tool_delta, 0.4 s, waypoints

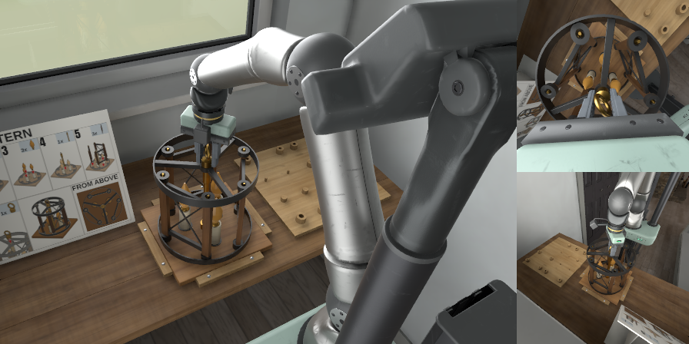R -50 707 816, 0 100 0, 95 0 -30, 26. Camera 1719, 6 67 74, 100 -10 0

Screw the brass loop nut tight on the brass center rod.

R499499500500500511474
